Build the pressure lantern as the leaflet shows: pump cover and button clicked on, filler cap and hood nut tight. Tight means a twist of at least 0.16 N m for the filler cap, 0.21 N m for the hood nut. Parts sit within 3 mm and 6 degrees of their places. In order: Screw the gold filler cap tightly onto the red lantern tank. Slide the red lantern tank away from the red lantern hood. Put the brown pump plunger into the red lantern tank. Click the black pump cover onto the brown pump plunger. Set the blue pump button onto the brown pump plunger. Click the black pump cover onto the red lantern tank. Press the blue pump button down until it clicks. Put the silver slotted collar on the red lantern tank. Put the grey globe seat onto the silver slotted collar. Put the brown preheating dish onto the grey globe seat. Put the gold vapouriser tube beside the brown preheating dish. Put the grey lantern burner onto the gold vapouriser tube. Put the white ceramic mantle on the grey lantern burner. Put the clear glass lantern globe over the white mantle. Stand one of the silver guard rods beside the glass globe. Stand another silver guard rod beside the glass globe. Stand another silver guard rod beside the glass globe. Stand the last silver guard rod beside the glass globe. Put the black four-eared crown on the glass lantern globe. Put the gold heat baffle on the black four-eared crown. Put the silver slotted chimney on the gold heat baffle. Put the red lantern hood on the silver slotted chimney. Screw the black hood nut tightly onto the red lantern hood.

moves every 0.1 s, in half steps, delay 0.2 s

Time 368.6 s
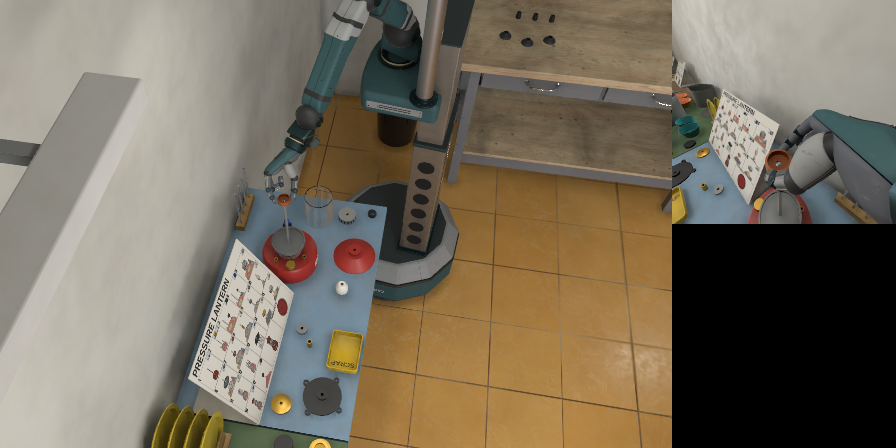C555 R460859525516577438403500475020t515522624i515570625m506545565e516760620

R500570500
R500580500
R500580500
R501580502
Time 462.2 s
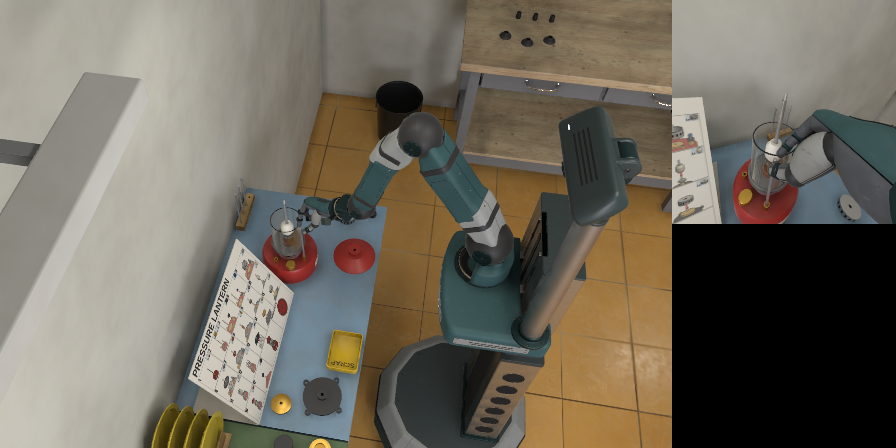C555 R473880516453586479449493586005t515532624i516561626m507543574e544757488

R530488497
R530492497500502500500
R525498497
R513500500500502500500
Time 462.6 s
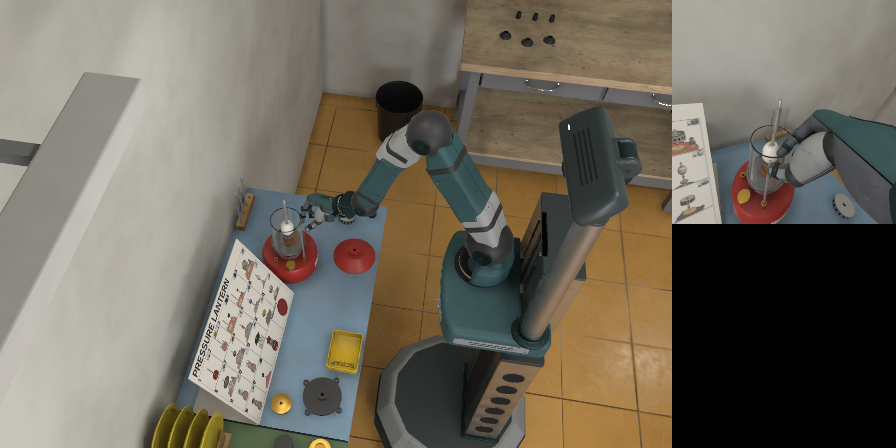C555 R476876515453586480450493586005t515532624i516561626m507543574e548754487

R504500500
hold
hold
hold
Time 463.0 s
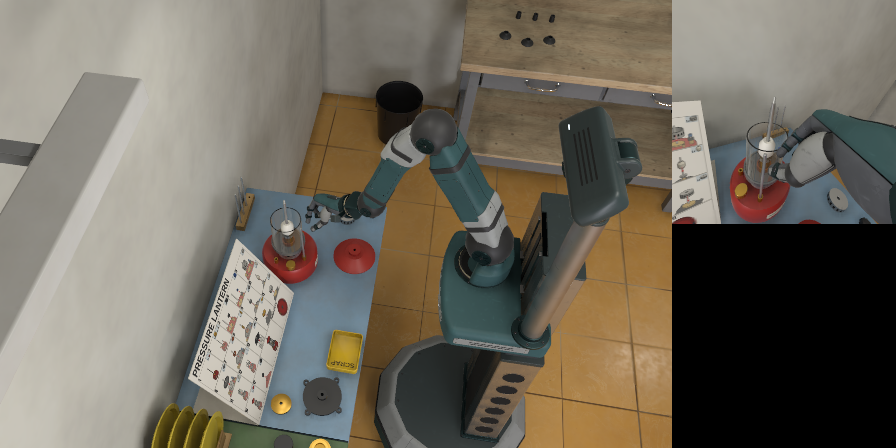C555 R479876515453586480451493587005t515532624i516561626m507543574e549753486

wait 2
R489500501500498500500
R480502501
R470504502500496500500
R467504501
R475510499
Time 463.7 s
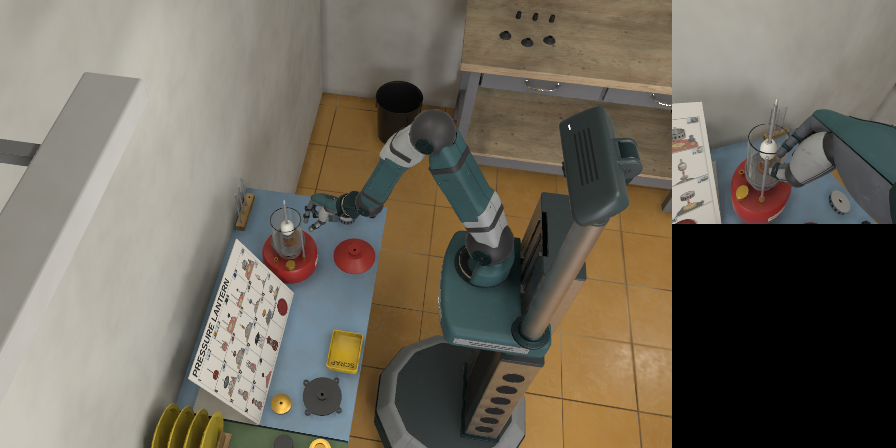C555 R477876515453586480450493587005t515532624i516561626m507543574e548753486

R487516500500498500500
R496518500
R500518500
R500516500
